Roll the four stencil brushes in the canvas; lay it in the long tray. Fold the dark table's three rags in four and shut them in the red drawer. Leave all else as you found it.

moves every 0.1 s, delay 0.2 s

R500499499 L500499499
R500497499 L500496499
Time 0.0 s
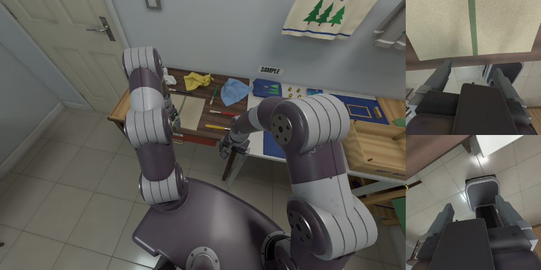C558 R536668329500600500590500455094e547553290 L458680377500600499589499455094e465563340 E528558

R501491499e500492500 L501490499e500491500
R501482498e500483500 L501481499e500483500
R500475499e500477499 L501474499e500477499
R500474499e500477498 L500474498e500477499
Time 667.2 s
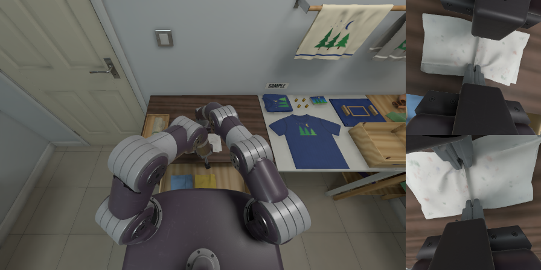C558 R501714383500600503400500492005e521609335 L502712360497588548600499508004e491597312 E500557

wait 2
R501500499 L499500498
R501497498 L499497497
R500491498 L500492497
R500486498 L500486497
R500482498 L500482497
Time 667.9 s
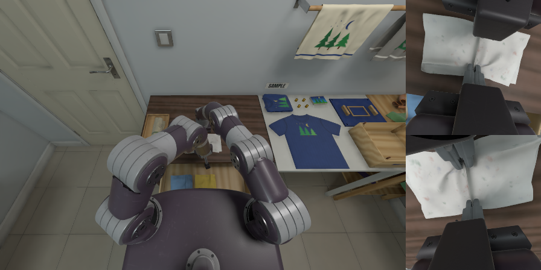C558 R501714382500600503400500492004e521608335 L502712360497588547600499508004e491596311 E500557

R500481498 L500482497
R500481498 L500483498
R500484498 L499485498
R500488499 L499488498
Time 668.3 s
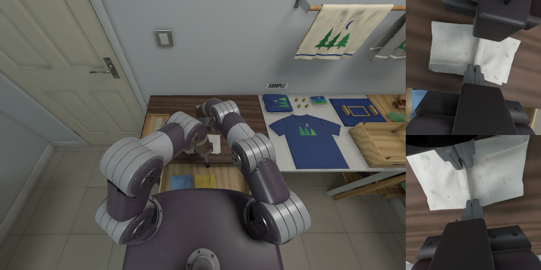C558 R501708382500600503400500492004e521601334 L502706359497588547600499508004e490590310 E500557

R499492499 L500492498
R500495499
L500498499
hold
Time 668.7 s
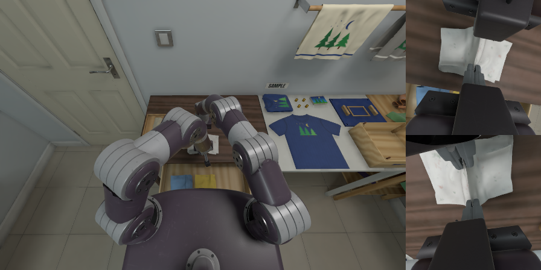C558 R501703381500600503400500492004e521597333 L502701358497588547600499508004e490585309 E500557

hold
R500495499 L500495499
R500490498 L500490498
R500484497500501500500 L499484497500501500500
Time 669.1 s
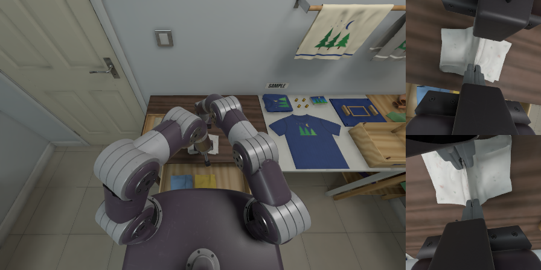C558 R501702381500600503400500492004e521596333 L502700358497588547600499508004e490585309 E500557

R500479497500502500500 L499479497
R501475496500502500500 L499475497500502500500
R501473496500502500500 L499474497
R501474496500502500500 L499475497500502501500
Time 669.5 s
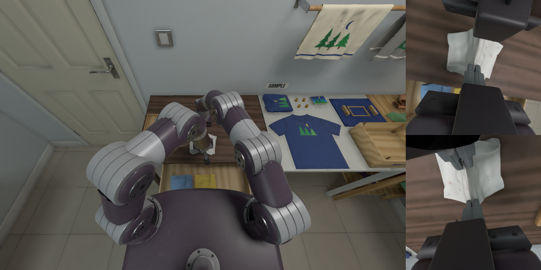C558 R501696380500600503400500494004e522591332 L502695358498588547600499507004e489579308 E500557

R501476496500502500500 L499477497500502501500
R501482497 L499482498
R500487498500501500500 L499487498500501500500
L500493499
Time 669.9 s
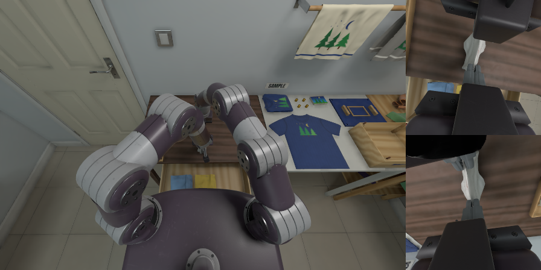C558 R501686379500600504400500497004e523582329 L501684357499588547600500503004e487570305 E500557

R500497499
hold
hold
hold
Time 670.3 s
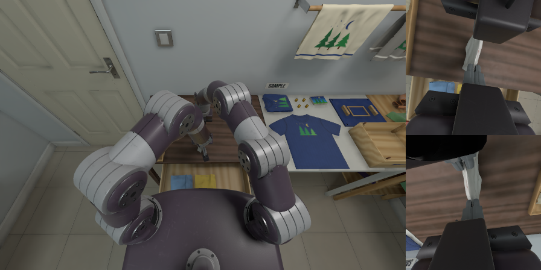C558 R501683379500600504400500497004e523580329 L501681357499588547600499503004e486567304 E500557

hold
hold
hold
hold
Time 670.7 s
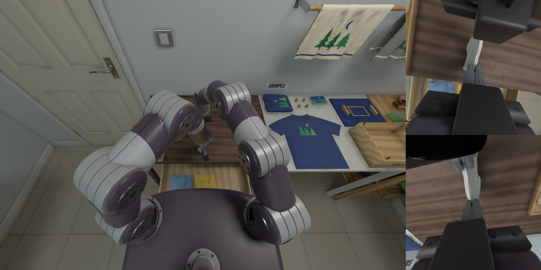C558 R501683379500600504400500497004e523580329 L501681357499588547600499503004e486567304 E500557

hold
hold
hold
hold
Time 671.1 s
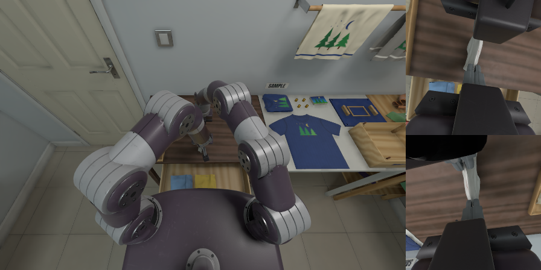C558 R501683379500600504400500497004e523580329 L501681357499588547600499503004e486567304 E500557

hold
hold
hold
hold
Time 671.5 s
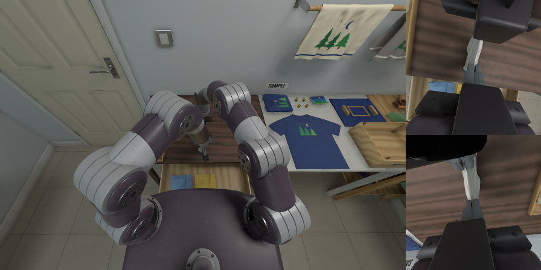C558 R501683379500600504400500497004e523580329 L501681357499588547600499503004e486567304 E500557

hold
hold
R503499496500503500500 L501499497500502500500
R506499493500505500500 L502499495500505500500
R509498490500508500500 L504498492500509500500
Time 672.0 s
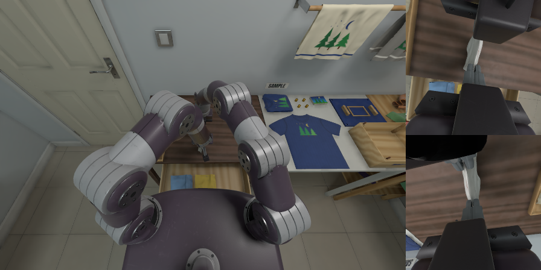C558 R501683379500600504400500497004e523580329 L501681357499588547600499503004e486567304 E500557

R512497487500511500500 L505497491500511500500
R514497485500513500500 L505498489500512500500
R515498484500513500500 L506498489499513500500
R515498484500514500500 L507497488499514500500
